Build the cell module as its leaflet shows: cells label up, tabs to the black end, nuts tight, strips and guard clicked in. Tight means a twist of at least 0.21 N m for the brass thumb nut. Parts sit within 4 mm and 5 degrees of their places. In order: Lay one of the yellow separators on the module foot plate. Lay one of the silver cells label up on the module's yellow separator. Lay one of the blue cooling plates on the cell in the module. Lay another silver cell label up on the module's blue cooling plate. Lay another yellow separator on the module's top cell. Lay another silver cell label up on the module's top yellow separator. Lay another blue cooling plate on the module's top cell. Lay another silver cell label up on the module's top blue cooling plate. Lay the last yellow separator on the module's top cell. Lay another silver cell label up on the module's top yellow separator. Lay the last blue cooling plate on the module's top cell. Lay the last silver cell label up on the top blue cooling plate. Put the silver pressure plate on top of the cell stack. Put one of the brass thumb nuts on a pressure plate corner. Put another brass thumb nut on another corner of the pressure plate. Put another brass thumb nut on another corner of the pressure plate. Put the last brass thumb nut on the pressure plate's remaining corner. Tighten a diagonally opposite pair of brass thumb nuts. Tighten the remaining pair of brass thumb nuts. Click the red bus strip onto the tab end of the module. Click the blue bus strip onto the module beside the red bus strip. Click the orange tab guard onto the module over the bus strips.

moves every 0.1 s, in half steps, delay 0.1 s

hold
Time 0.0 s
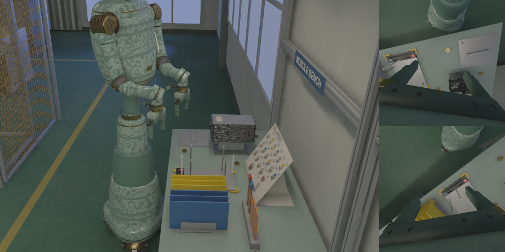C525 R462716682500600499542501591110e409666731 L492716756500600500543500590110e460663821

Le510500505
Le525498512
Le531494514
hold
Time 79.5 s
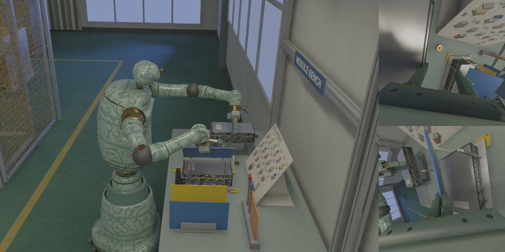C525 R530735677526572564500566425005e454704606 L571747750500586449499449414065e509703816

L499500546
R498494500504500500500 L500498530
L500490504
R498496500 L498474494
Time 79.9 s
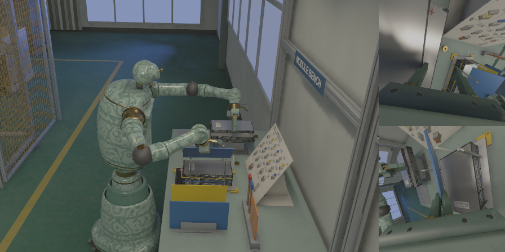C525 R530734677526572564500567425005e454704606 L571746756500586449500449414066e508703819

L498454504498498498500
L498454532490496495500
L498472566480492493500
L498486588475490490500
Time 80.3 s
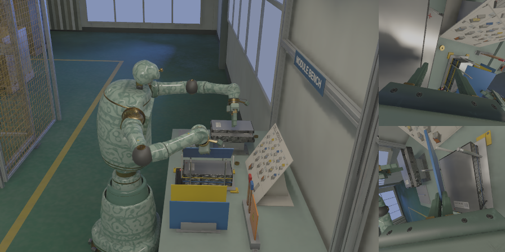C525 R530734677526572564500567426005e454704606 L571738763504582443501443418066e505701829

L498492594473488488500
L498494592471488488500
L498496592471488490500
L498496594471488490500
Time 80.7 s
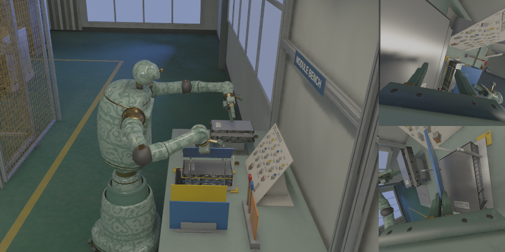C525 R530734677526572564500567425005e454704606 L571737783517567428502427432066e494710848

L498494596471488488500
L498498590469488488500
L499508584464490492500
L500526564460492493500
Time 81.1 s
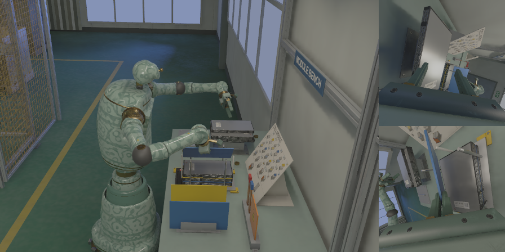C525 R530734677526572564500567425005e454704606 L571737803529546416501412452066e483717858

L499546540454494497500
L501556520452498499500
L499556510456500499500
L498540504470500500500
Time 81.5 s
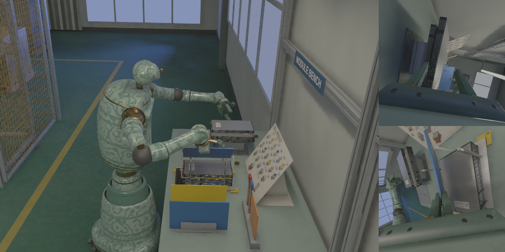C525 R530734677526572564500567425005e454704606 L571748810532515407500401484066e481730854

L498518500486500501500
hold
hold
L500500500
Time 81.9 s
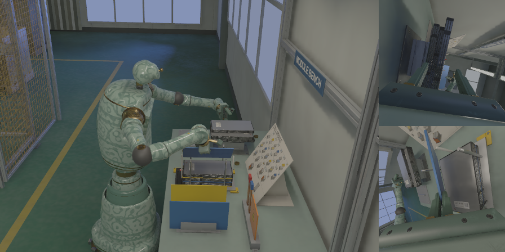C525 R530734677526572564500567425005e454704606 L571751810532509406500400490066e482732852

hold
hold
hold
R499504508 L501500486496498500500
R499514514504500498500 L506500470492498499500
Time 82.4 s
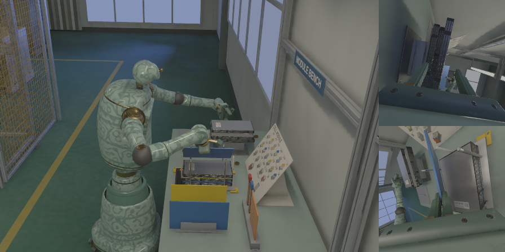C525 R530735677526572564500567425005e454704606 L571751810532509406500400490066e482733852

R499518518 L506502464490498499500
R499518516e506502502 L506502466490498499500
R497516518e508500503 L506500468492498499500
R497514516 L506502468492498501500
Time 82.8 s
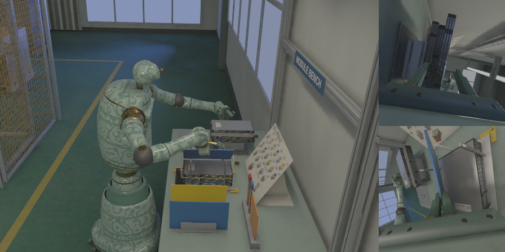C525 R530739681526571565500567426005e455705606 L573751802534502406500400497066e483736848

R499508508 L503502480
hold
hold
hold
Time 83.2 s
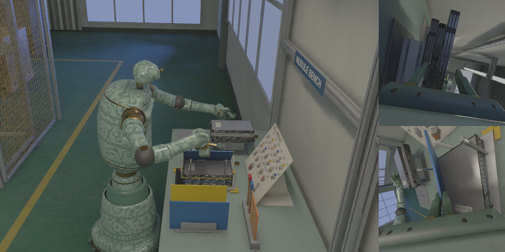C525 R530742683526571565500567426005e456706607 L574752798534500406501400500066e484737847

hold
hold
L498500500
hold
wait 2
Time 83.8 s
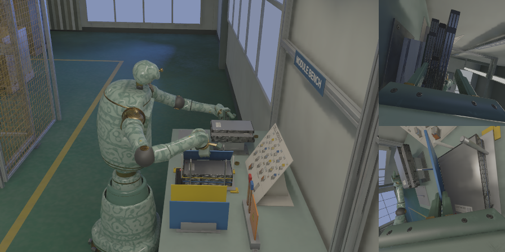C525 R530742683526571565500567426005e456706607 L574752798534500406501400500066e484737847

R498498502500500500529 L498498500500500498460
L498498500500500498460
L498498500500500500460
L500498500500500500475
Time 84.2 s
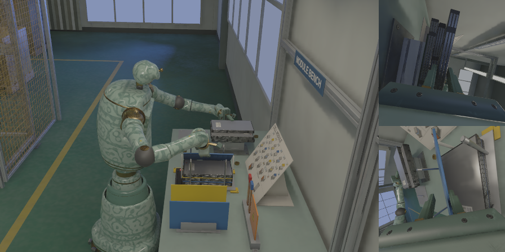C525 R530742683526571565500567426034e456706607 L574752798534500406500400500020e484738847

hold
hold
R498510494498500500500
R497530484492500499500
R498546476488500499500 L496484500502500500500
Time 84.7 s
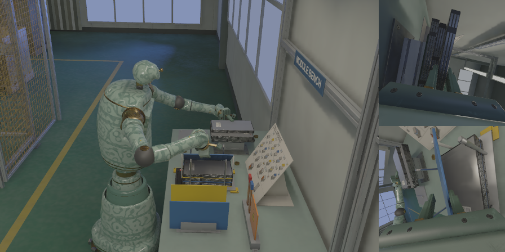C525 R530745681526573563500565424034e455706606 L574752798534500406500400500020e484737847

R498552476486500499500 L490460497506500500500
R498552476486500499500 L481436491512500499500
R495552480486500501500 L465418484520502497500
R495546480488500501500 L452410473526504498500
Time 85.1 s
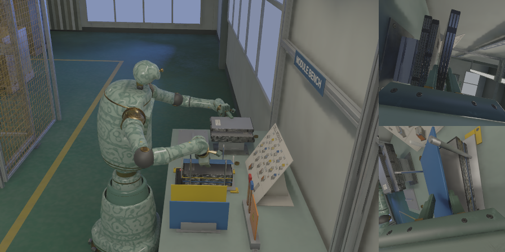C525 R531757676526579555500557418034e455708606 L570743796535515408501401484020e479731856

R496534476490500499500 L448410465526504498500
R496520472 L447420450522502497500
R498510476 L448434434518502499500
R497498480 L451448419514504499500
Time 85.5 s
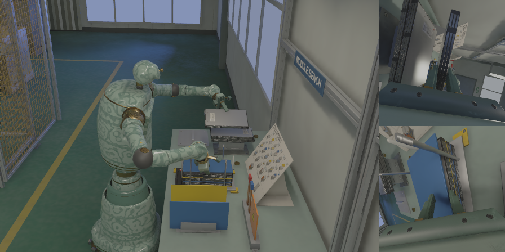C525 R530762671526581552500554416034e454708606 L560728786535537414501408461020e476718864

R497482482 L454460411510504499500
R497460482 L454468409508504499500
R497432482 L454468409506502500500
R495414478498500500500 L454466407506502500500
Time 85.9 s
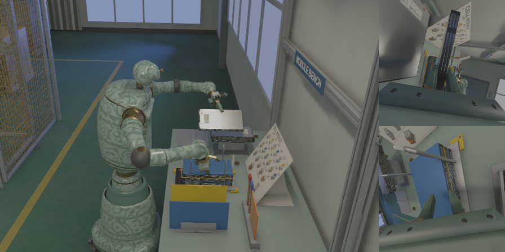C525 R530754667527581552500554416034e451705605 L551723766535547419501413450020e482712861

R492412465492500499500 L454468407508504499500
R484432443482500501500 L454468407508504499500
R475466416472500502500 L454468407508504501500
R471488396466500502500 L456468407508504501500
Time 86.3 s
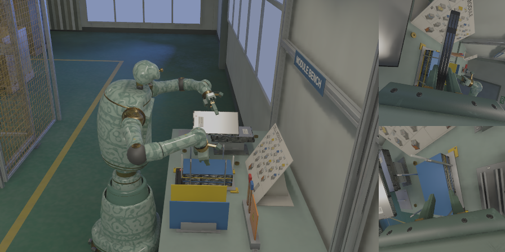C525 R528740654527587541500542409034e446701604 L542718746534556425501419441020e493705851

R467500390464500502500 L458470405506502498500
R467504390462500502500 L462474405504502498500e543466425
R467502390462500502500 L468476404504504500500e540466416
R469502398464500502500 L476480402504502500500e536472408
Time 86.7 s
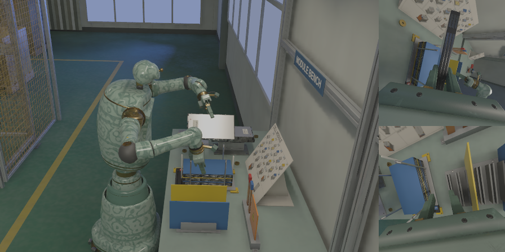C525 R521740630527595516500516401034e437698603 L535714724534562430500425434020e504696833

R474504412468500500500 L482486401502502500500e530480402
R482502439478500501500 L486496403500502500500e522488407
R490500471 L490512409500502500500e514496413
L493534427500502498500
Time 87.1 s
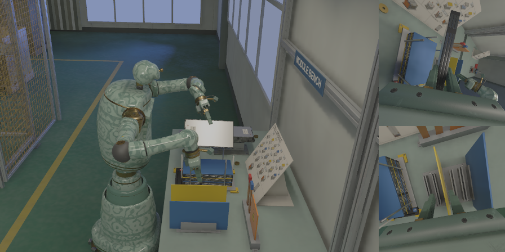C525 R518740616527596501500501400034e433697602 L532715702534566433500429430020e509691811

L495558454
R498498504498500500500 L496568476
L499566490
L498546496
